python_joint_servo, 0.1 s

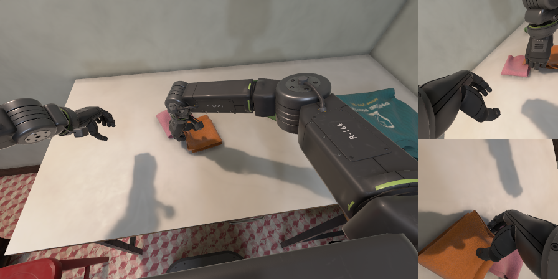R joints 79 9 -102 71 -104 64 138, 553 -4 845, 34 -49 -80, -16 81 -57, 38, tips 13 14 104, 17 64 105, 3 65 105, -11 65 102, -23 67 91. L joints 105 67 -123 116 57 -34 55, 516 233 952, 4 -16 -99, -96 26 -8, 36, tips 13 -15 104, 17 -64 106, 3 -63 105, -11 -63 102, -23 -66 92. Torso joints 737. Base. Head -9 54. Camera 126 -10 1397, 57 -9 -81, -15 -99 0
right.servo_j([1.375, 0.161, -1.781, 1.246, -1.816, 1.122, 2.400])
right.gripper.move(0.038)
right.move_thumb(0.013, 0.014, 0.104)
right.move_index(0.017, 0.064, 0.105)
right.move_middle(0.003, 0.065, 0.105)
right.move_ring(-0.011, 0.065, 0.102)
right.move_little(-0.023, 0.067, 0.091)
left.servo_j([1.829, 1.164, -2.147, 2.032, 0.991, -0.588, 0.966])
left.gripper.move(0.036)
left.move_thumb(0.013, -0.015, 0.104)
left.move_index(0.017, -0.064, 0.106)
left.move_middle(0.003, -0.063, 0.105)
left.move_ring(-0.011, -0.063, 0.102)
left.move_little(-0.023, -0.066, 0.092)
torso.move(0.737)
base.move(0.000, 0.000, 0.000)
head.move(-0.151, 0.948)

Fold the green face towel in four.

right.servo_j([1.352, 0.190, -1.718, 1.303, -1.800, 1.070, 2.459])
right.move_index(0.018, 0.064, 0.105)
right.move_middle(0.004, 0.065, 0.105)
right.move_little(-0.024, 0.066, 0.092)
left.servo_j([1.829, 1.164, -2.147, 2.033, 0.990, -0.589, 0.967])
left.move_thumb(0.012, -0.015, 0.104)
left.move_index(0.017, -0.064, 0.105)
left.move_middle(0.003, -0.064, 0.105)
left.move_little(-0.023, -0.065, 0.091)
